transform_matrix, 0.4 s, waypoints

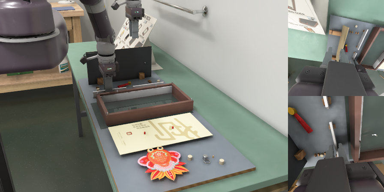R 309 226 42, 0 0 -100, 0 -100 0, 18. L 477 399 218, 1 0 -100, 0 -100 0, 26. Base. Camera 100 -819 524, 30 85 -44, 94 -33 0
right matrix: 1.000 0.001 -0.004 0.309 0.001 -1.000 -0.001 0.226 -0.004 0.001 -1.000 0.042; gripper: 0.018
left matrix: 1.000 -0.001 0.007 0.477 -0.001 -1.000 0.003 0.399 0.007 -0.003 -1.000 0.218; gripper: 0.026
base: 0.000 0.000 0.000

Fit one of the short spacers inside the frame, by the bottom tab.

right matrix: 1.000 0.001 -0.001 0.308 0.001 -1.000 0.002 0.226 -0.001 -0.002 -1.000 0.039
left matrix: 1.000 0.000 0.006 0.477 0.000 -1.000 0.000 0.399 0.006 0.000 -1.000 0.218
